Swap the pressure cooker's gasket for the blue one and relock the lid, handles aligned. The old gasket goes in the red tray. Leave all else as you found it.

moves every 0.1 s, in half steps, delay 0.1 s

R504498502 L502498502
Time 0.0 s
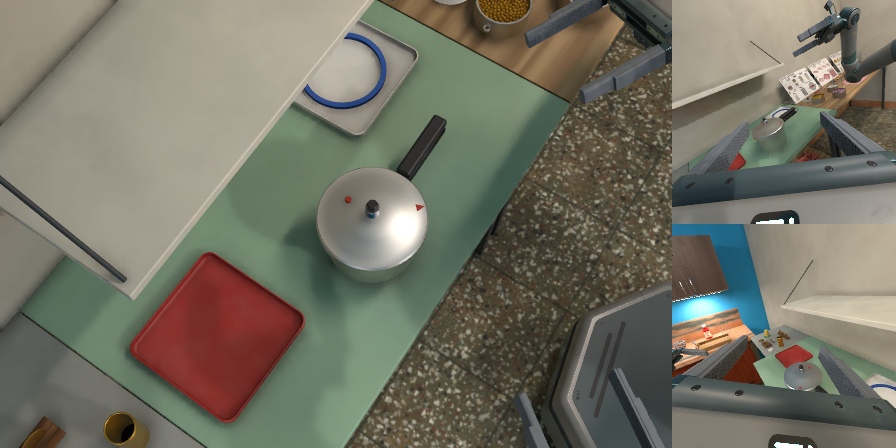C567 R568744413412517455462532587128e639805484 L569775310471514595595516527128e647813207

B502503498
B508511492
B515521485
L496502496 B523532478
B530541472
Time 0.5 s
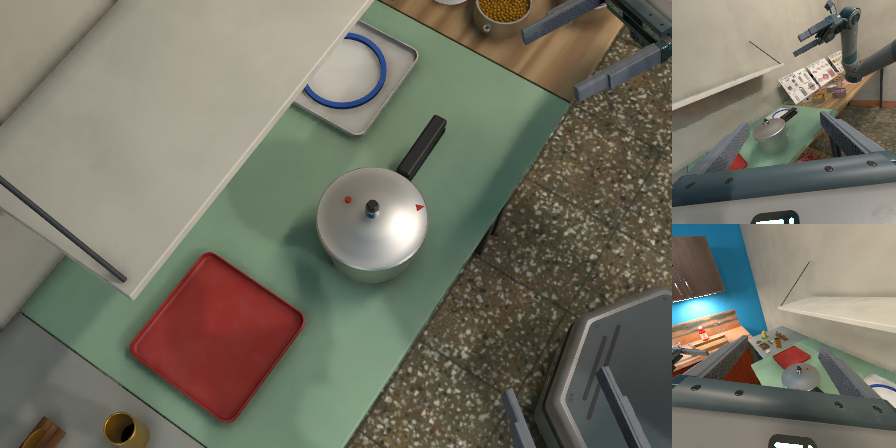C567 R565743413411516458464532588128e638805483 L562775311474514596596517524128e639813205

B535547466
B538551463
B539552462
B538551463
B536548465
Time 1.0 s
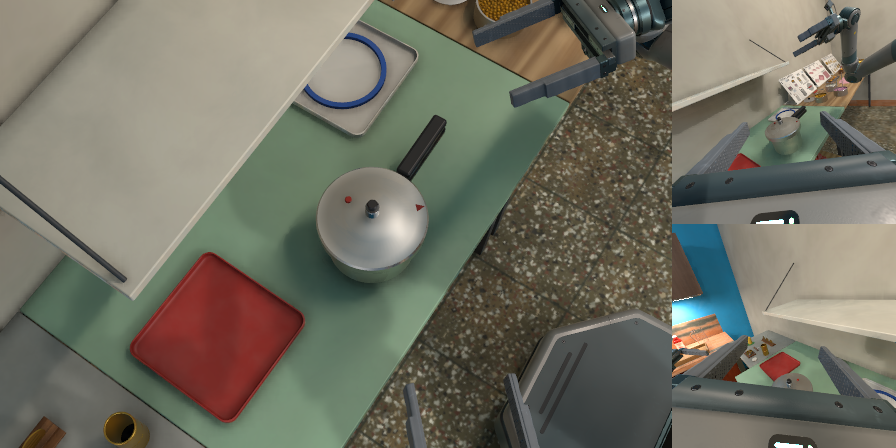C567 R543744413406517470477532592128e626805472 L526775312488514598598516510128e586813197

B532544469
R506498502 B526536474
B519527480
B512517488
hold
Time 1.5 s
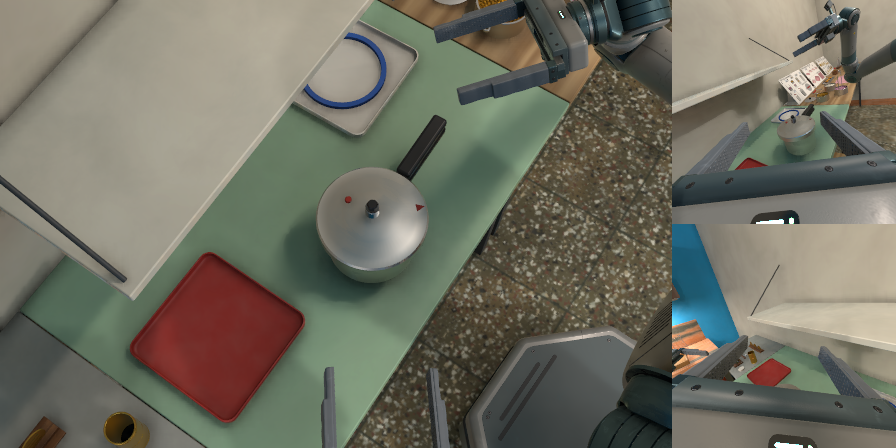C567 R530744415404517479485532594128e619805466 L506775316496514599599516501128e555813196

hold
hold
hold
hold
hold
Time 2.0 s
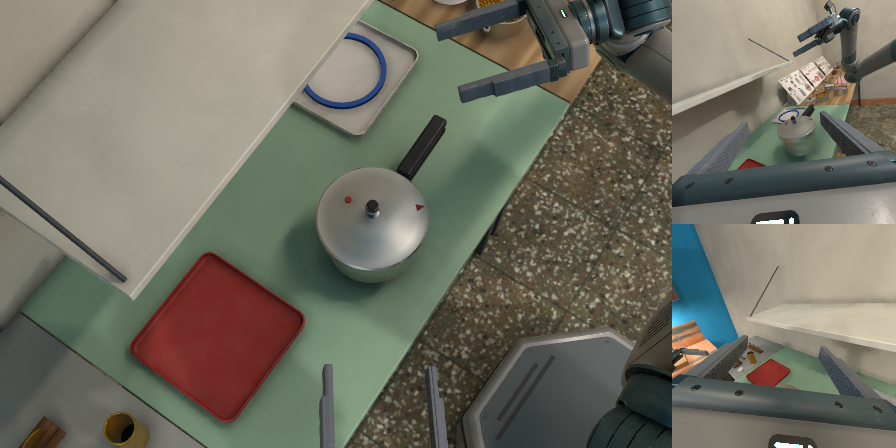C567 R531744415404517479485532593128e618805466 L506775316496514599599516502128e555813196

hold
hold
hold
hold
hold
R507518510504492500494 L502498500500500500490
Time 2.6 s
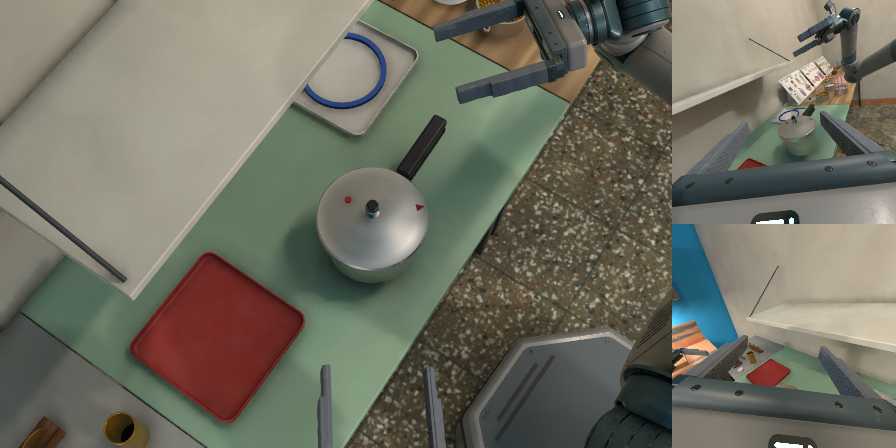C567 R531744415404517479485532593128e618805466 L506775316496514599599516502128e555813196

R509540519508484497484 L504498500500500500460
R517572537516474495500 L504498502500500500463
R519596549520464495489 L504498502500500500460
R522610557524458494500 L504498502500500500460
R524616559524456494489e602538497 L502498500500500500460
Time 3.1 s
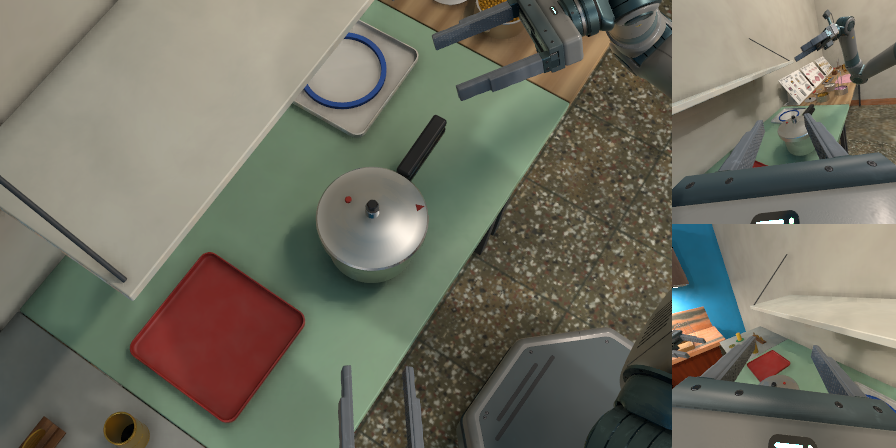C567 R533756421409522466471524593101e636813467 L506775316496514599599516502047e555813196

R524618560524456492500e578528495 L502498500500500500464
R524620559526456492490e556520494 L502498500500500500482
R524620559526456492500e536510498
R526620560526456492489e520504501
R526618560526456492500
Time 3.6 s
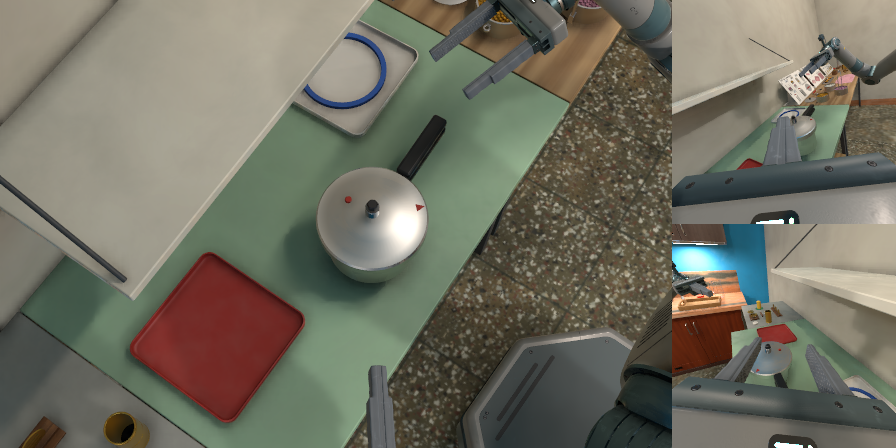C567 R537780433424534444444511582069e648817467 L506775316496514599599516502000e555813196

R526618560526456492492
R524618557526458492500
R521616549524462494495
R514612535520468495500
R509606521516476495500
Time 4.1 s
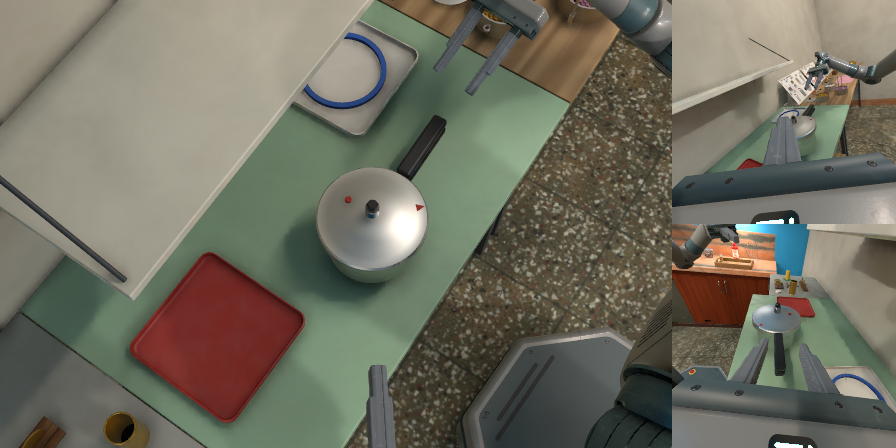C567 R541805445445547431422502563056e647816467 L506775316496514599599516502000e555813196

R500600506512484495500
R493594492508490497500
R491580485
R491562485e494528476
R495536488
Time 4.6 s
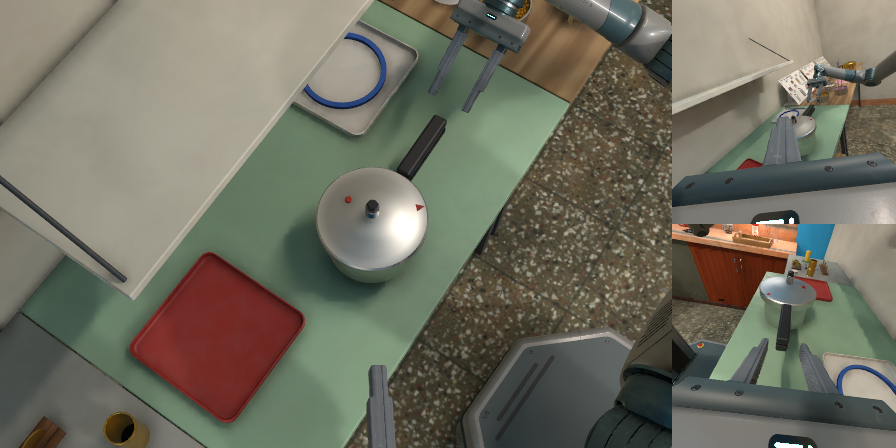C567 R540825445453553429416500555056e645821464 L506775316496514599599516502000e555813196

hold
hold
R502500500
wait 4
R504496500 L504496498
L506496498
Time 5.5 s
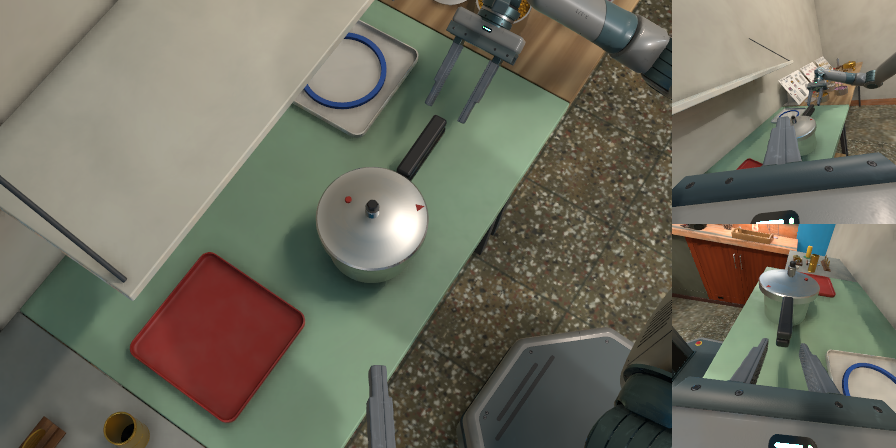C567 R540828444453553429416500555056e645822462 L506775316496514599599516502000e555813196

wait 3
L502498500
hold
hold
L502500502500500502500
L500502504
L499504508
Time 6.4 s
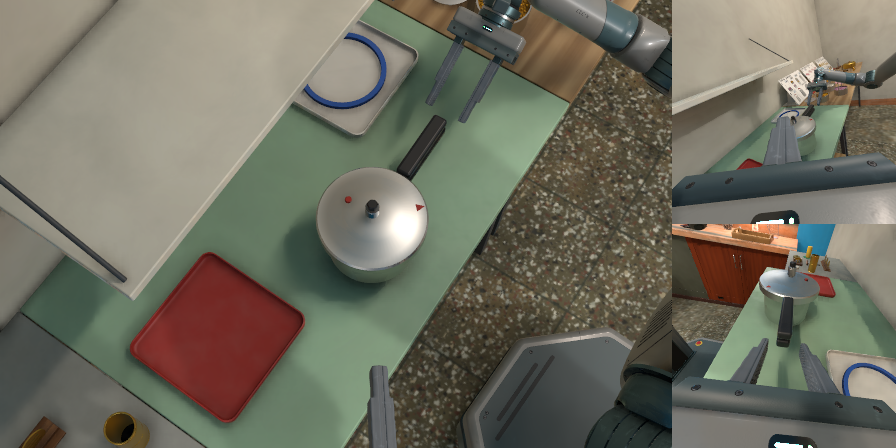C567 R540828444453553429416500555056e645822463 L506775316496514599599516502000e556813196

L497508510500498502500
L493512515500498504500
L493516519e492496499
L491518521500498506500e490494499
L490522525500498506500e490494497
